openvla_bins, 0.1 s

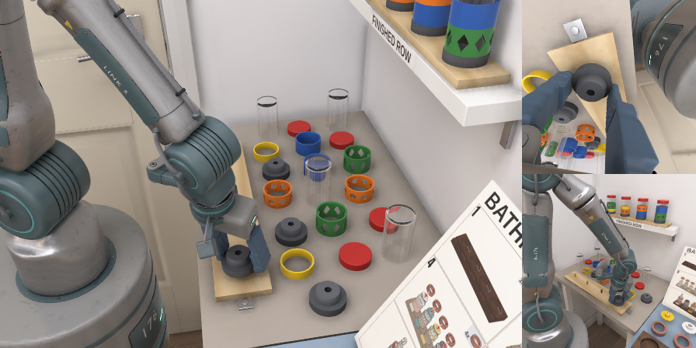R -59 126 848, 6 61 79, -92 -27 28, 56. Camera 639, -5 -80 -59

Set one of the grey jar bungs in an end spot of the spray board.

128 129 129 128 128 128 141
